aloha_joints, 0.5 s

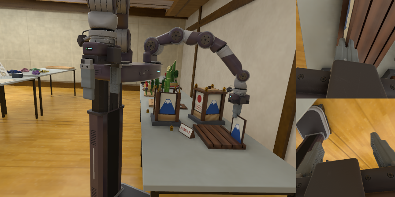R joints 60 27 1 118 0 34 -60, 239 -500 349, 0 0 -100, 0 -100 0, 94. L joints 4 68 17 53 0 42 -64, 578 223 154, 0 1 -100, -87 -49 -1, 4. Torso joints 872. Base. Camera 556 -877 443, -42 88 -22, 89 44 5
[0.065, 1.187, 0.289, 0.927, -0.007, 0.733, -1.119, 0.04, 1.052, 0.478, 0.015, 2.063, 0.000, 0.586, -1.053, 1.00, 0.872, 0.000, 0.000, 0.000]

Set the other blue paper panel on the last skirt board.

[0.064, 1.017, 0.305, 1.039, -0.007, 0.775, -1.119, 0.00, 1.053, 0.478, 0.015, 2.063, 0.001, 0.586, -1.054, 1.00, 0.872, 0.000, 0.000, 0.000]
